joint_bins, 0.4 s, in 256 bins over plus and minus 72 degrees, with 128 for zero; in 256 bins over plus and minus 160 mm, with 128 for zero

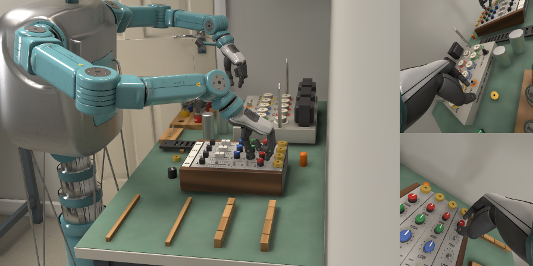R joints 83 41 -86 83 53 -56 61, 636 -219 100, 1 14 -99, 99 -11 -1, 12, tips 15 28 124, 15 65 126, 6 43 74. L joints 66 76 -65 109 84 -50 -4, 485 330 132, 0 0 -100, -82 57 0, 12, tips 15 -28 124, 15 -66 125, 7 -44 74. Torso joints 307. Base. Camera 796 -1454 643, -23 91 -36, 97 22 -6

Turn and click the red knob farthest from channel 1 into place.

127 125 133 106 181 139 19 32 128 128 128 128 128 128 128 128 128 128 128 128 128 128 128 128 32 128 128 128 128 128 128 128 128 128 128 128 128 128
